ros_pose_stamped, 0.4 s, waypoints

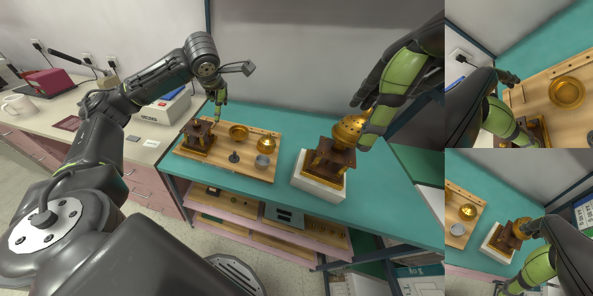R 358 -48 1196, 0 0 -100, 100 0 0, 96, tips 15 -12 123, 21 106 124, 4 106 125, -13 107 122, -28 104 102. L 490 280 1039, 0 -1 -100, -94 -33 0, 96, tips 15 10 124, 24 -103 125, 7 -103 125, -10 -41 65, -22 -39 59. Camera 92 42 1326, 60 35 -72, 50 -87 0
right_pose: {position: {x: 0.3581, y: -0.0480, z: 1.1959}, orientation: {x: 0.707, y: 0.707, z: -0.002, w: 0.000}}
right_gripper: {position: 0.0960}
right_thumb: {thumb_x: 0.0149, thumb_y: -0.0120, thumb_z: 0.1231}
right_index: {index_x: 0.0211, index_y: 0.1056, index_z: 0.1242}
right_middle: {middle_x: 0.0039, middle_y: 0.1063, middle_z: 0.1253}
right_ring: {ring_x: -0.0126, ring_y: 0.1067, ring_z: 0.1216}
right_little: {little_x: -0.0282, little_y: 0.1043, little_z: 0.1022}
left_pose: {position: {x: 0.4899, y: 0.2802, z: 1.0391}, orientation: {x: 0.816, y: -0.577, z: 0.003, w: 0.003}}
left_gripper: {position: 0.0960}
left_thumb: {thumb_x: 0.0147, thumb_y: 0.0095, thumb_z: 0.1238}
left_index: {index_x: 0.0241, index_y: -0.1028, index_z: 0.1252}
left_middle: {middle_x: 0.0069, middle_y: -0.1026, middle_z: 0.1253}
left_ring: {ring_x: -0.0099, ring_y: -0.0407, ring_z: 0.0654}
left_little: {little_x: -0.0215, little_y: -0.0388, little_z: 0.0595}

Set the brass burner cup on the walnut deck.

right_pose: {position: {x: 0.3576, y: -0.0475, z: 1.1959}, orientation: {x: 0.707, y: 0.707, z: -0.001, w: 0.000}}
left_pose: {position: {x: 0.5245, y: 0.2374, z: 1.0271}, orientation: {x: 0.809, y: -0.588, z: 0.009, w: 0.000}}
left_gripper: {position: 0.0955}
left_thumb: {thumb_x: 0.0146, thumb_y: 0.0089, thumb_z: 0.1235}
left_index: {index_x: 0.0242, index_y: -0.1030, index_z: 0.1251}
left_middle: {middle_x: 0.0068, middle_y: -0.1028, middle_z: 0.1253}
left_ring: {ring_x: -0.0099, ring_y: -0.0406, ring_z: 0.0653}
left_little: {little_x: -0.0209, little_y: -0.0394, little_z: 0.0597}
